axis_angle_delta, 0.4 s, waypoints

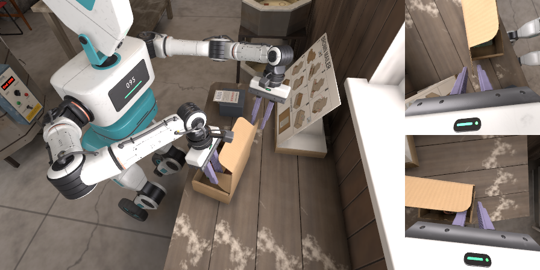R 543 -136 934, 24 0 -97, 0 -100 0, 28. L 591 128 930, -7 -31 -95, -100 0 7, 29. Base. Camera 721 -473 1634, -33 52 -79, 89 45 -7

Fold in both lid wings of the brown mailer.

right position: 0.0 0.0 0.0; rotation: 0.22 -0.95 0.23 0.3; gripper: 0.0
left position: 0.0 0.0 0.0; gripper: 0.0
base: 0.0 0.0 0.0
